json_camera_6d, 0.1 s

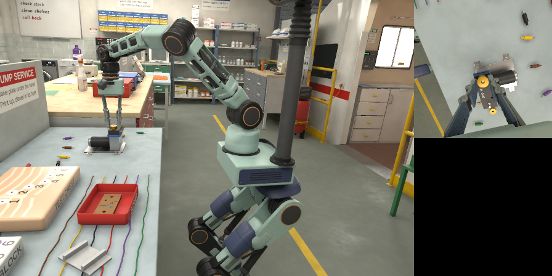R -395 -65 1210, -4 95 31, -99 1 -16, 28. Base. Camera 455, 5 -95 -31
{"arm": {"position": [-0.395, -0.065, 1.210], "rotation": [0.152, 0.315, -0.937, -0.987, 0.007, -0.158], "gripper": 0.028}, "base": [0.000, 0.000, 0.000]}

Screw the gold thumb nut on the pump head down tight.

{"arm": {"position": [-0.396, -0.065, 1.209], "rotation": [-0.307, 0.282, -0.909, -0.950, -0.140, 0.278], "gripper": 0.015}, "base": [0.000, 0.000, 0.000]}
